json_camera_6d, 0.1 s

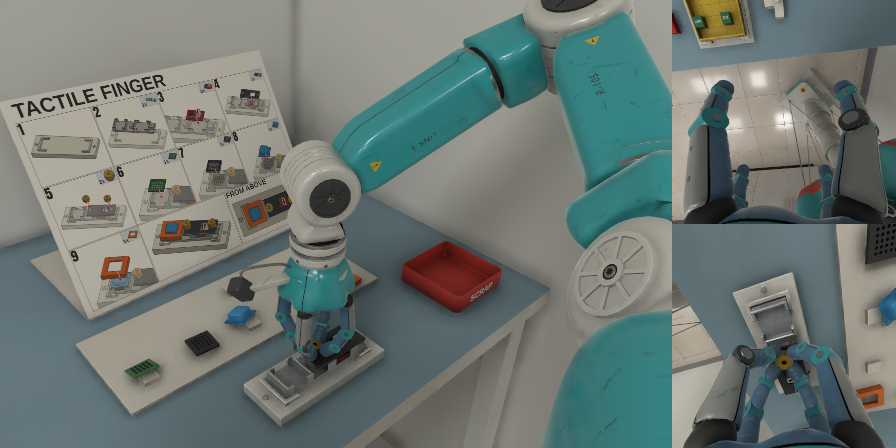R -25 142 709, -4 86 51, 32 -48 82, 13, tips 0 -13 123, 14 0 123, 0 13 122, -13 0 123. L -205 172 234, -4 86 51, 14 -50 85, 126, tips 0 73 123, 73 0 123, 0 -73 123, -73 0 123. Camera 536, 4 -86 -51
{"right": {"position": [-0.025, 0.142, 0.709], "rotation": [-0.945, -0.200, 0.259, 0.325, -0.475, 0.818], "gripper": 0.013, "thumb": [0.000, -0.013, 0.123], "index": [0.014, 0.000, 0.123], "middle": [0.000, 0.013, 0.122], "ring": [-0.013, 0.000, 0.123]}, "left": {"position": [-0.205, 0.172, 0.234], "rotation": [-0.989, -0.105, 0.100, 0.139, -0.500, 0.855], "gripper": 0.126, "thumb": [0.000, 0.073, 0.123], "index": [0.073, 0.000, 0.123], "middle": [0.000, -0.073, 0.123], "ring": [-0.073, 0.000, 0.123]}}

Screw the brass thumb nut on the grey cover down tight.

{"right": {"position": [-0.025, 0.142, 0.709], "rotation": [-0.675, -0.407, 0.615, 0.736, -0.319, 0.597], "gripper": 0.000, "thumb": [0.000, -0.006, 0.119], "index": [0.001, 0.000, 0.116], "middle": [0.000, 0.001, 0.117], "ring": [0.000, 0.000, 0.116]}, "left": {"position": [-0.205, 0.172, 0.234], "rotation": [-0.989, -0.105, 0.101, 0.141, -0.500, 0.855], "gripper": 0.126, "thumb": [0.000, 0.073, 0.123], "index": [0.073, 0.000, 0.123], "middle": [0.000, -0.073, 0.123], "ring": [-0.073, 0.000, 0.123]}}
